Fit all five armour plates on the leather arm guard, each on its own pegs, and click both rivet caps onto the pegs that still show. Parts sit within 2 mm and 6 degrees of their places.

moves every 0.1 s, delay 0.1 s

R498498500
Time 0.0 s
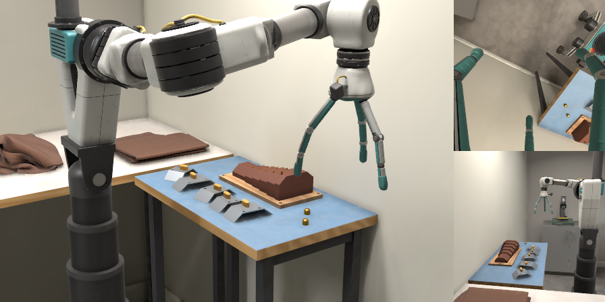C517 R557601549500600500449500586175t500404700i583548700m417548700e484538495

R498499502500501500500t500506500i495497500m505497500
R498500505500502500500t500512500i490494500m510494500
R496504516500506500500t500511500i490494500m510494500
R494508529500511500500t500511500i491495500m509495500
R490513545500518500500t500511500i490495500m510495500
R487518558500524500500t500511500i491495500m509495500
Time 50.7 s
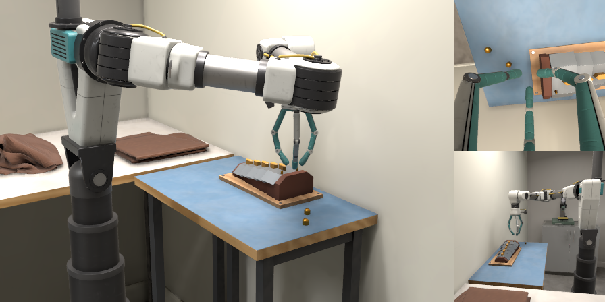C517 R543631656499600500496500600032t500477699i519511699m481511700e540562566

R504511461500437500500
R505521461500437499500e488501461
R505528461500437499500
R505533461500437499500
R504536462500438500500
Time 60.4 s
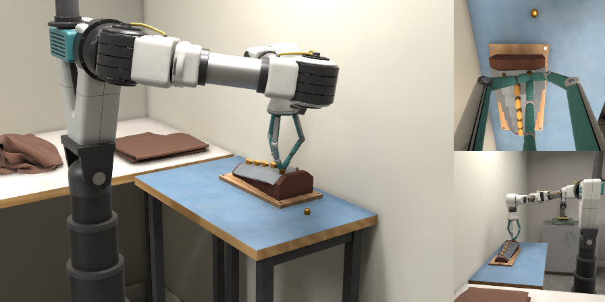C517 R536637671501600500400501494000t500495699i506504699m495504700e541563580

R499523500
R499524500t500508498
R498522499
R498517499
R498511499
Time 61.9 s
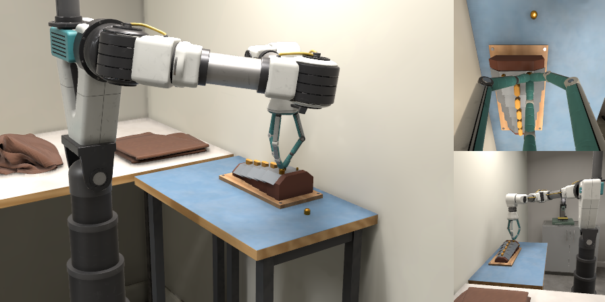C517 R536636670500600500400500494000t500495699i505503699m496503700e542562579

R522515459t500485501i513508501m486508500
R524530455
R525541453500500500500t500498500e490512454
R524544455e489511456
R519538463m499500500
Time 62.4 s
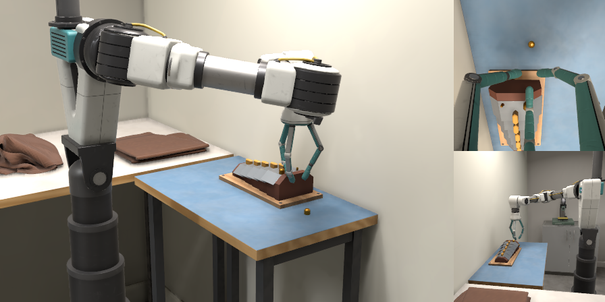C517 R545642655500600500400500494032t500477700i519511700m481511699e539564563

R513529474
R506517485
hold
R500502498
hold
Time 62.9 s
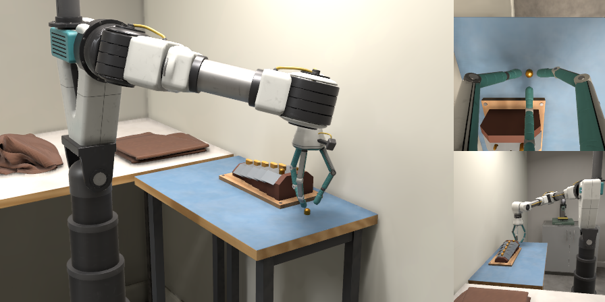C517 R551653644500600500400500494032t500477700i519511700m480511699e537567555

hold
hold
R498504501
R498508501
R498512501
R499512501
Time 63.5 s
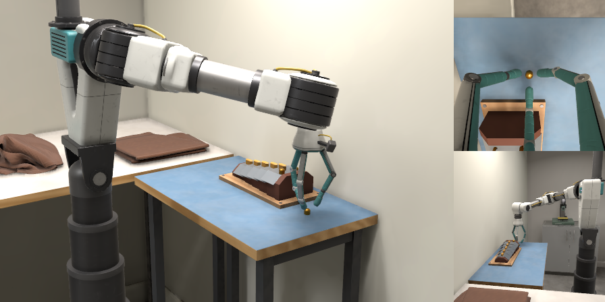C517 R550655644500600500400500494032t500477700i519511700m480511699e537568555

R499511500
R499508500
R499505500
hold
hold
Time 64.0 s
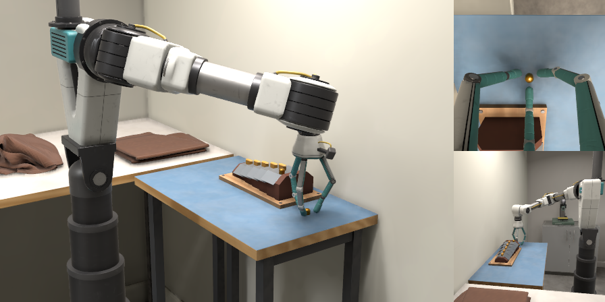C517 R551659644500600500400500494032t500477700i519511700m480511699e536570555

hold
hold
Rt500505500i495497500m505497500
Rm509495500
Rt500505500i495497500m504498500
Rt500505500i495497500m504498500
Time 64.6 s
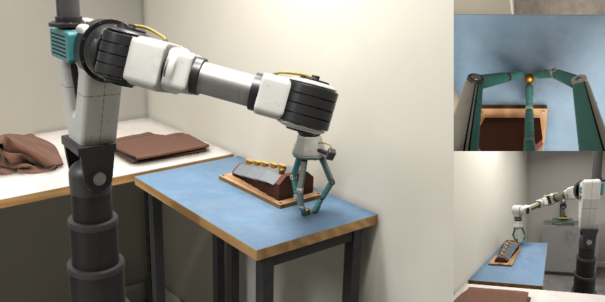C517 R551659644500600500400500494021t500482700i515509700m487508699e536570555

Rt500502499i498499499m502499499
Rt500506498i493496497m509495497
Rt500501500i498499500m501499500
Rt500505499i494496498m505497498
Rt500509497i488494496m510494496
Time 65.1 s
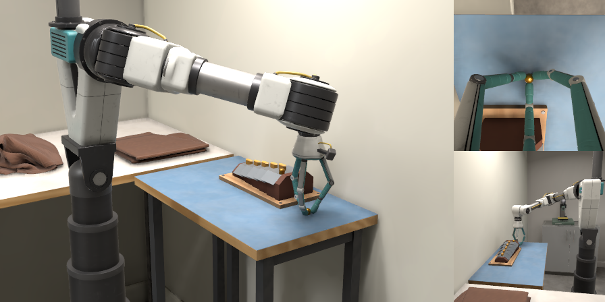C517 R551659644500600500400500494014t500486699i511506699m489506699e536570555

Ri488493496m511494496
R498493500m511494496
R498483500
R499467501i489493495
R499451502
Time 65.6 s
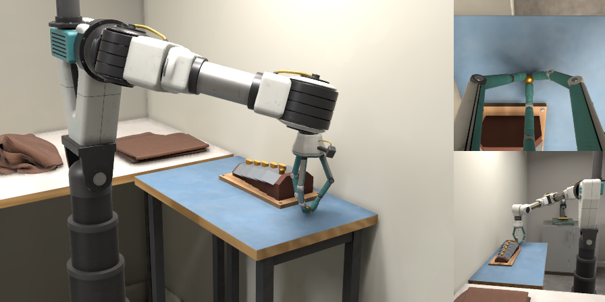C517 R551657644500600500400500494011t500488698i510506699m490506699e536569555

R498441511
R495438526
R493448543e512479538
R492465557
R492482564
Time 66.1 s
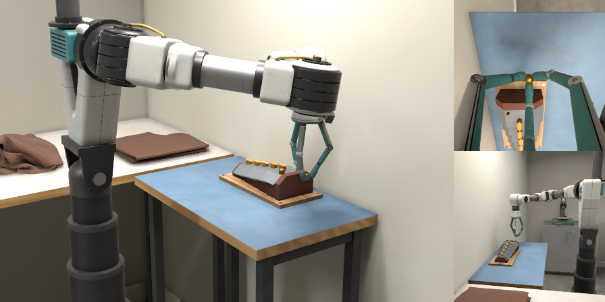C517 R550636652500600500400500494011t500487698i510506699m490506699e539562560

R491494567
R492502560
R493510547
R495512531
R496509516
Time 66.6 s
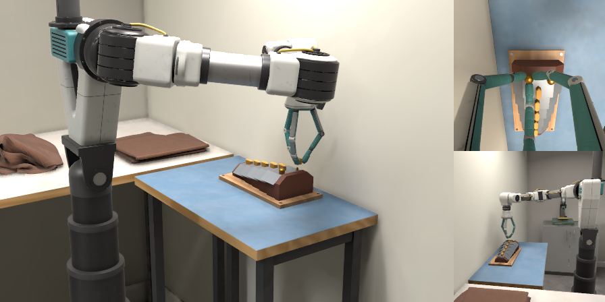C517 R548635675500600499400500494011t500487698i510506699m490506699e542561583

hold
hold
hold
R499500501
R499501501m512495496
R499502501
